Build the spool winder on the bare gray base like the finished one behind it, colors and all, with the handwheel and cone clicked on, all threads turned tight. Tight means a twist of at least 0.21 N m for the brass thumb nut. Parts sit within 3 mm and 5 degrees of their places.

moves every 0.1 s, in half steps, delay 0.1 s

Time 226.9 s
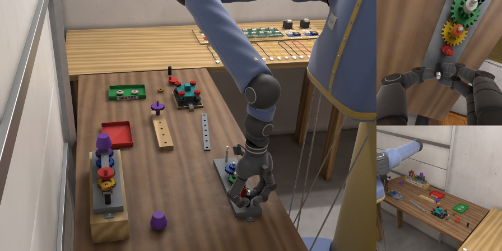C530 R551721514501600501585499553007t500482659i515513660m485509659e506586599

R500500500
hold
hold
R503498501i500496498
Rt500501500i500498499
Rt500499500i500501500m500501500
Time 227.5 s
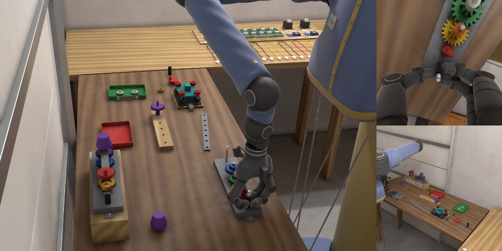C530 R551722514501600501585499553007t500482659i515513661m485509659e506587599

Rt500498500i500502500m500503500
Rt500496500i500504500m500504500
Rt500495500i500505500m500505500
Rt500489500i500512500m500515501
Rt500487501i500515500m500519501
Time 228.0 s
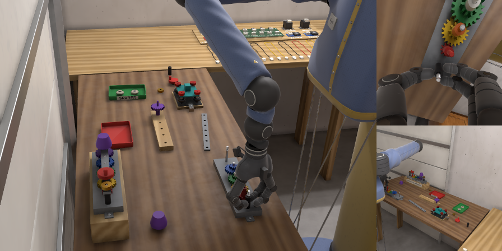C530 R551722514501600501585499553016t500477659i515518661m485513659e506587599

Rt500491500
Ri500507499
R502496499
R502480499t500500499
R501462502
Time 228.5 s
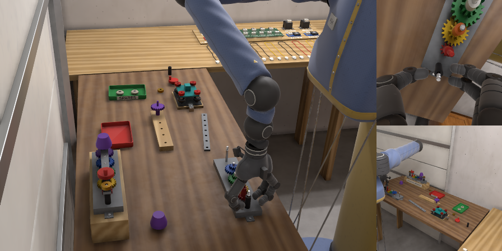C530 R551722514501600501585499553042t500467659i515531660m485531660e506587599

R499438510
R496424524
R487440561
R475470600e466472591
R469490621e463482608
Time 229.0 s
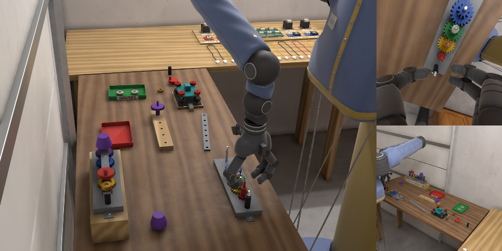C530 R549707524500600500585500553042t500467658i515532660m485531660e503577608

R467496624e466490613
R468498623e469492618
R470500622e474492622
R472500621e482490619
R471500620
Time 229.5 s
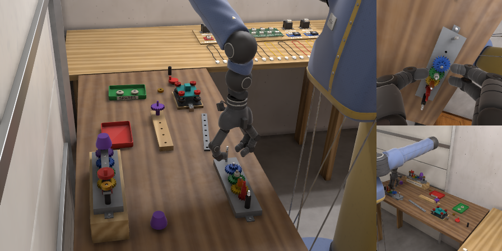C530 R540706558500600500585500553042t500467658i515532660m485531660e494573639

R469498621
R469500621
R469500621e505494633
R469500621e514490634
R471498620e521494639
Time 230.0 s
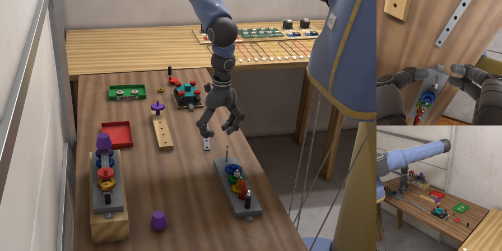C530 R531707588501600500585500553042t500467658i515532660m485531660e493571675

R471500620e530500641
R469498621e538500642
R471498620e546502644
R471498620e555502639
R471500620e563506636
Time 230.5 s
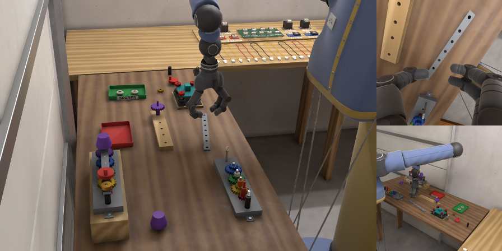C530 R521707624501600500585500553042t500467658i515532660m485531660e502570714

R468498619e571506635
R469498621e579510632
R469498621e584512622
R471498620e588514612
R469500618e591518606
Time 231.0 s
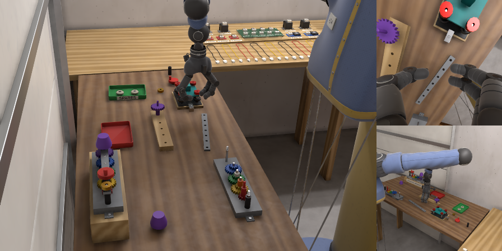C530 R512707658501600500585500553042t500467658i515532660m485531660e522571750

R469498618501502502500e593520599
R469498621e595522591
R469498621e593524580
R469500618e589538571
R468498619e588550565
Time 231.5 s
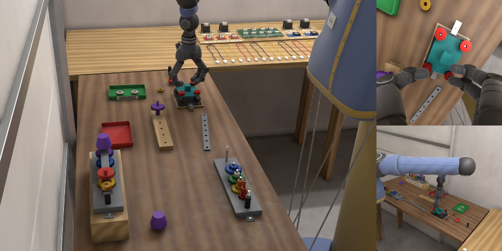C530 R503708691500600500585500552042t500467658i515532660m485531660e548577776

R469500621e581544555
R469500621e574532545
R468504619501500502500e566526536
R468510619e552524525
R468514619
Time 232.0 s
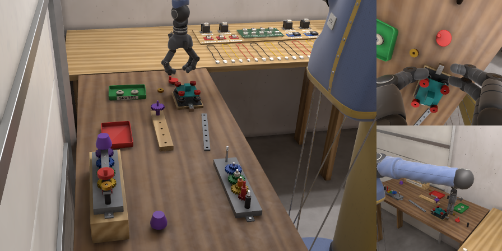C530 R494709725500600499585500552042t500467658i515532660m485531660e570587790

R468516616
R471516610
R472514600
R478512584
R482512564
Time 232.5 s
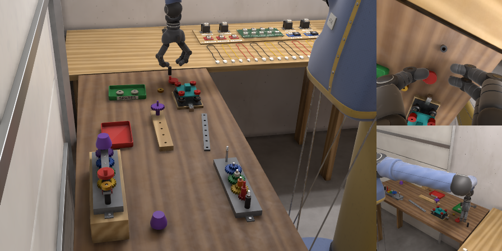C530 R486715755500600499585500552042t500467658i515532660m485531660e580592795

R488516536
R495518515e492512498
R499510503e492516498
R502502499e496508498
hold
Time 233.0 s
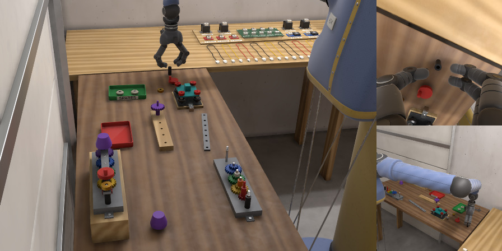C530 R484719763500600500585500552042t500467658i515532660m485531660e580595795

hold
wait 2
R502496496
hold
R504494495
hold
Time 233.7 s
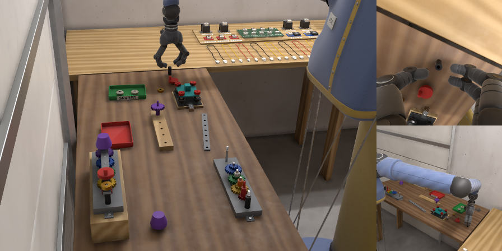C530 R483719762500600500585500552042t500467658i515532660m485531660e580595795

hold
hold
R500512500t500506500i500495500m500495500
R500526500
R503530501m500495500
R502524499t500503500i500495500m500495500
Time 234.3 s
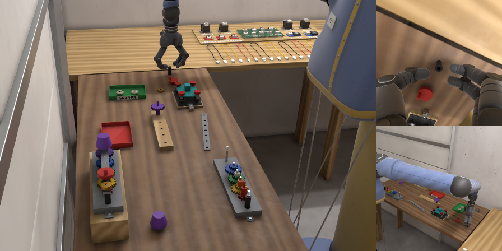C530 R483722762500600500585500552035t500471658i515529660m485528660e579595795

R503518498i500495500m500495500
R503512498t500502500m500495500
Rt500503500i500495500m500495500
Rt500503500i500495500m500495500
Rt500504500m500495500
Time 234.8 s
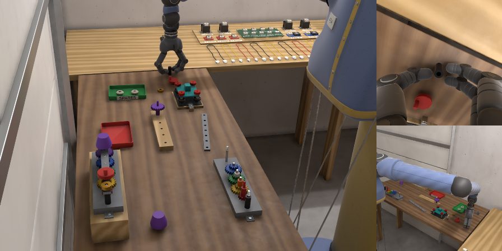C530 R483727762500600500585500552025t500474659i515522660m485521660e577596794

Rt500504500i500495500m500495500
Rt500504500i500495500m500495500
Rt500504500m500495500
Rt500504500i500495500m500495500
Rt500504500i500495500m500495500
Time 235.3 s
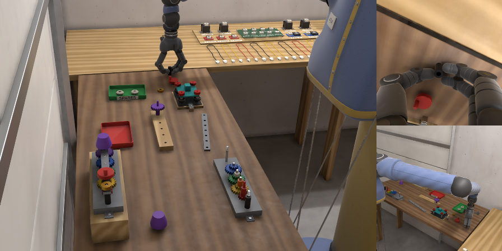C530 R483727762500600500585500552012t500480659i515515660m485514660e578596794

Rt500499500i500501500m500495500
Rt500501499i500499499m500500499
Rt500503498i500498499m500500499
R502488499i500497499m500500499
R503474498i500496499
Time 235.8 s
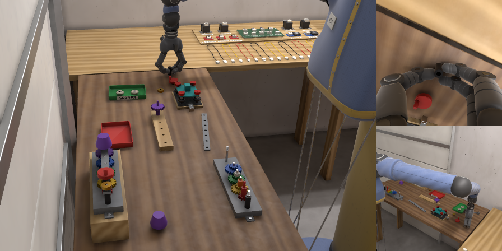C530 R483727762500600500585500552008t500481659i515515660m485509660e578596794

R505456492t500503499m500498499
R507442478
R518444447
R526452419i500496498m500499500
R529462402
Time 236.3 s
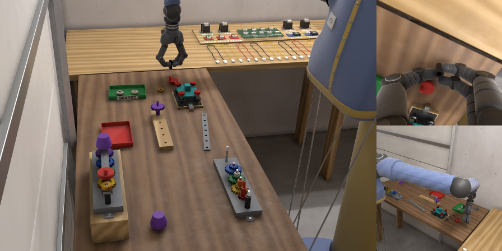C530 R485716757499600500585501552006t500483659i515514660m485508659e581595795

R530468397
R533472397
R530472397
R533474397
R532474395e458480480
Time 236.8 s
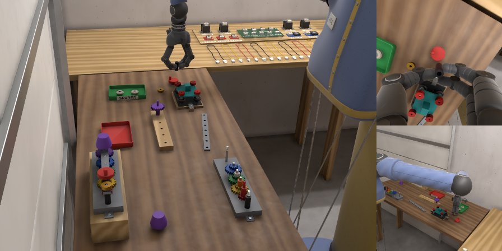C530 R492709733499600501585500552006t500483659i515514660m485508659e576593793

R532478395e449478473
R531482394e444482470
R533490393e439484466
R531494394
R532496395
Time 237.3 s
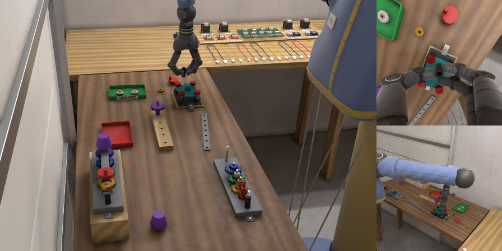C530 R501704702499600501585500552006t500483659i515514660m485507659e561588786

R535496396
R534494394e428488444
R534494394e424484435
R533494393e424488430
R531494394e425490429
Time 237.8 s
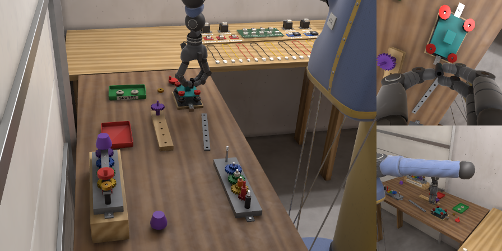C530 R510703674499600501585500552006t500483659i515514660m485507659e540584770

R532494395e426494419
R534494394e427496414
R534496394e430500412
R532494395e433496405
R532494395e437498400
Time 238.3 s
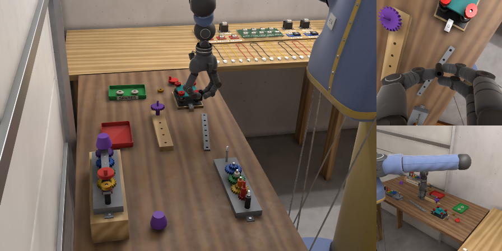C530 R518702645500600500585500552006t500483659i515514660m485507659e517581745

R534494394e442500392
R534496394e447502394
R531494394e453502392
R532494395e459502386
R534496394e464504383
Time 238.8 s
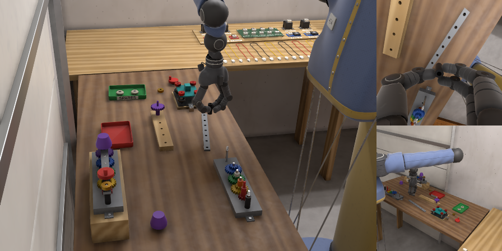C530 R527701616500600500585500552006t500483659i515514660m485507659e500580713

R534496394e471506385
R534496394e478500386
R530494397t500502499i500495497e488466379
R531494401e494464385
R528500415500500500500e495490408
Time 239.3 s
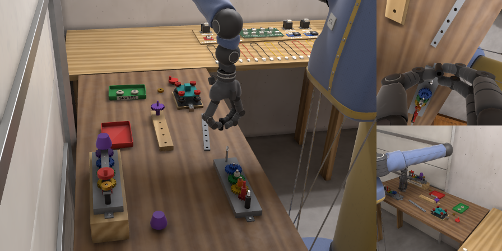C530 R535701588500600500585500552006t500483659i515514660m485507659e492576678

R521508434e497512433
R513516461e498520461
R506522484e497524488
R502514496
hold
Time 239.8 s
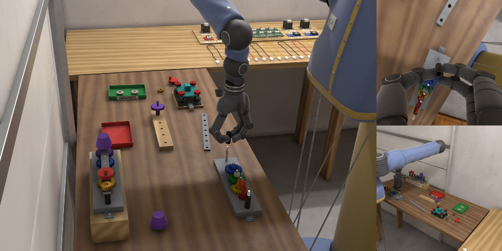C530 R540704573500600501585499552006t500483659i515514660m485507659e492577659

hold
hold
hold
hold
hold
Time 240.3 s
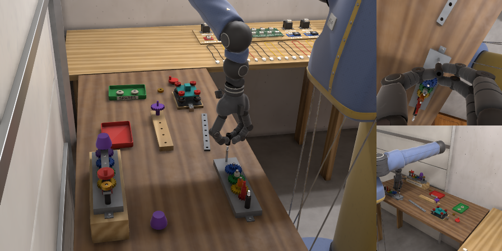C530 R540705573500600500585500552006t500483659i515514660m485507659e491578659

hold
hold
R503500498
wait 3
R503498501501500497500
R500500500
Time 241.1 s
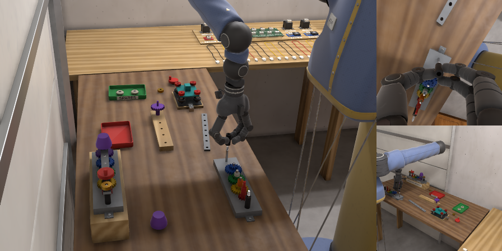C530 R540705573501600500585499552006t500483659i515514660m485507659e491578659

R500504500
R502506499
R503506498
R503506498
R502506499
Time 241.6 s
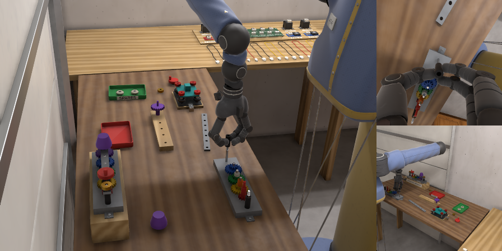C530 R540707573502600500585498552006t500483659i515514660m485507659e491579660

R502504499
R502502499
hold
hold
hold
R503512498
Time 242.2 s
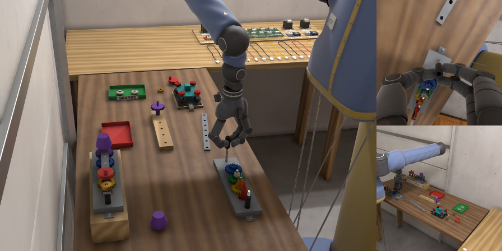C530 R539708573502600500585498552006t500483659i515514660m485507659e491580660

R503526498
R502536499
R502538499
R503536501500500500500
R503534501e498522501
